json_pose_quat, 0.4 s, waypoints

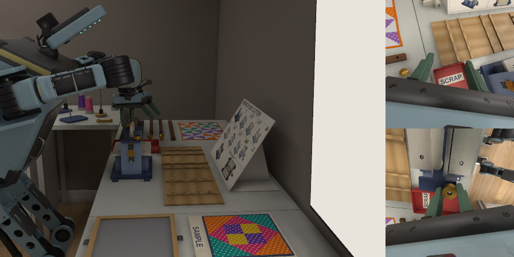R 394 64 171, 0 0 -100, -94 -35 0, 27. L 512 242 170, 63 -31 -71, -44 -90 -1, 61. Base. Camera 490 -1409 554, 12 96 -26, 99 -12 2
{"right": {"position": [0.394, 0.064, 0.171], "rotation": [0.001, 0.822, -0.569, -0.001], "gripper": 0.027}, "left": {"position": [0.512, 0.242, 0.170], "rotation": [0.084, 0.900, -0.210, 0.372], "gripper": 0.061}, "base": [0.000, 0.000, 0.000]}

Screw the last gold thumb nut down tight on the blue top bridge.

{"right": {"position": [0.395, 0.064, 0.172], "rotation": [0.001, 0.837, -0.547, -0.001], "gripper": 0.042}, "left": {"position": [0.512, 0.242, 0.169]}}
